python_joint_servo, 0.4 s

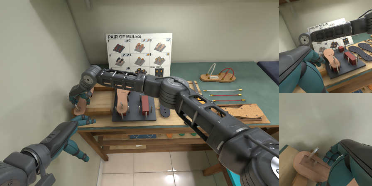R joints 73 26 -74 58 82 -51 -14, 725 -134 947, 2 2 -100, 76 65 2, 49, tips 15 16 124, 24 80 125, 7 79 125, -10 40 63. L joints 36 7 -28 120 50 -93 19, 437 -51 1107, -14 -39 -91, -70 69 -18, 96, tips 15 12 123, 21 -106 124, 4 -106 125, -13 -107 122. Torso joints 362. Head -46 50. Camera 213 -56 1522, 44 -46 -77, -72 -69 0
right.servo_j([1.276, 0.460, -1.292, 1.013, 1.428, -0.897, -0.248])
right.gripper.move(0.049)
right.move_thumb(0.015, 0.016, 0.124)
right.move_index(0.024, 0.080, 0.125)
right.move_middle(0.007, 0.079, 0.125)
right.move_ring(-0.010, 0.040, 0.063)
left.servo_j([0.626, 0.124, -0.492, 2.098, 0.870, -1.624, 0.340])
left.gripper.move(0.096)
left.move_thumb(0.015, 0.012, 0.123)
left.move_index(0.021, -0.106, 0.124)
left.move_middle(0.004, -0.106, 0.125)
left.move_ring(-0.013, -0.107, 0.122)
torso.move(0.362)
head.move(-0.810, 0.877)

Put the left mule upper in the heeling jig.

right.servo_j([1.321, 0.519, -1.267, 1.107, 1.425, -0.969, -0.201])
right.gripper.move(0.034)
right.move_thumb(0.020, 0.061, 0.107)
right.move_index(0.022, 0.055, 0.119)
right.move_middle(0.005, 0.055, 0.117)
right.move_ring(-0.010, 0.040, 0.059)
left.servo_j([0.625, 0.123, -0.493, 2.098, 0.869, -1.623, 0.340])
head.move(-0.808, 0.878)
